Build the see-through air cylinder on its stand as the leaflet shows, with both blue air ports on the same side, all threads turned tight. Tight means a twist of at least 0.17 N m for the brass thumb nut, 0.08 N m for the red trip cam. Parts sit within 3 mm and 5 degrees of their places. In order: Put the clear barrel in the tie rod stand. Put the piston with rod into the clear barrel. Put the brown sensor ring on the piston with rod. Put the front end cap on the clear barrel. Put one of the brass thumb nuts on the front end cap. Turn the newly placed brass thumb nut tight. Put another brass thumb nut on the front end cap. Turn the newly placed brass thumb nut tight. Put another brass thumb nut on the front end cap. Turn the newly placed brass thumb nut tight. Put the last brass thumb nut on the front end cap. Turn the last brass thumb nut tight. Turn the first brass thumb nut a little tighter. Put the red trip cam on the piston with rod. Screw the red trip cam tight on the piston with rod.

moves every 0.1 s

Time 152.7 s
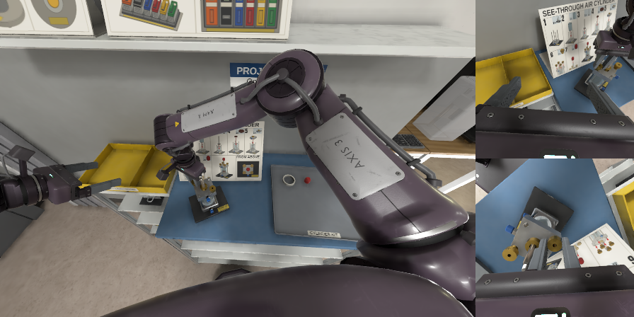C550 R459636333500600500414500551023e523531308 L402601321543557570585500448110e375552196

R501499499500499500500
hold
hold
R501499499500500500500
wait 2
R501499499500523500500
R501499499500546500500
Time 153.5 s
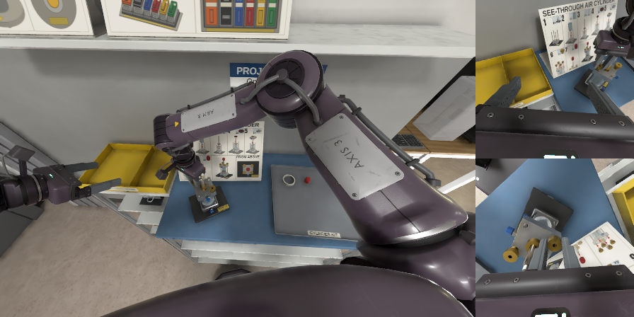C550 R459636333500600500422500562023e523532308 L401601321543557570585500448110e375552196

R501499499500554500500
R501499499500555501500
R501499499501556501500
R501499499501556501500
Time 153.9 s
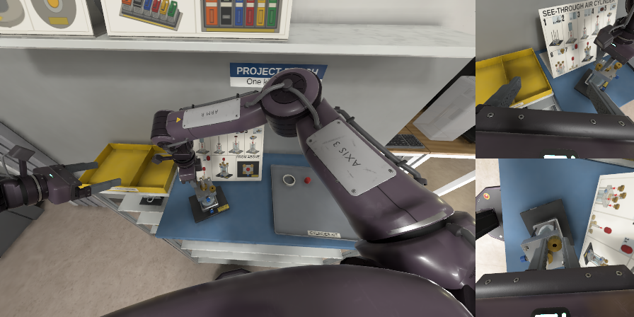C550 R459636333501600500494500600023e525539311 L402601321543557570585500448110e375552196

R501499499500555501500
R501499499500554501500e499508501
R501499499500554500500e497502499
R501499499501555500500e497502499
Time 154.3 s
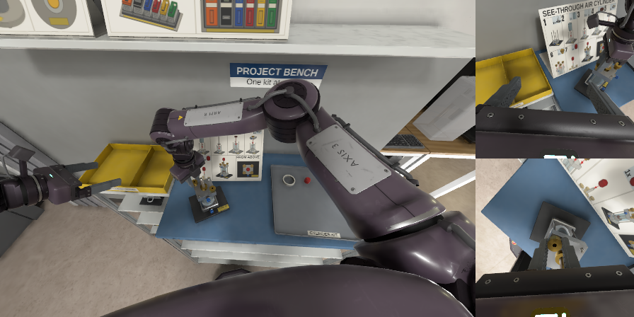C550 R459636333500600500570500572023e526543312 L402601321543557570585500448110e375552196

R501499499501555500500e497503499
R501499499500554500500e496499498
R501499499500555500500e498501499
R501499499501555500500e497503499
